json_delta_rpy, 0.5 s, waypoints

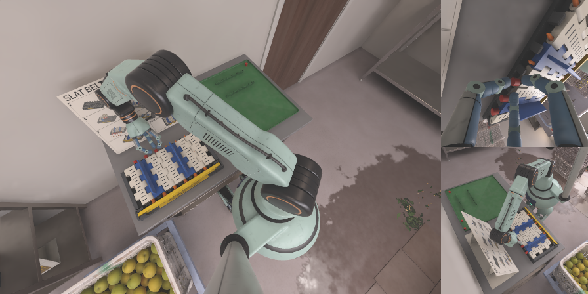R 408 292 852, -54 -1 -84, -84 0 54, 25, tips 0 -16 145, 20 11 146, -20 11 146. Base. Head -34 68. Camera 21 178 1481, 32 -21 -92, -55 -83 0

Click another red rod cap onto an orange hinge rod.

{"arm": {"position": {"x": 0.2, "y": -3.7, "z": 9.1}, "grip": 0.19, "thumb": {"thumb_x": 0.0, "thumb_y": -4.9, "thumb_z": 1.7}, "index": {"index_x": -1.2, "index_y": -0.4, "index_z": 0.8}, "middle": {"middle_x": 1.2, "middle_y": -0.6, "middle_z": 0.8}}, "base": {"forward": -0.1, "left": 0.0, "turn_left": 0.0}, "head": {"pan": 0.1, "tilt": -0.1}}
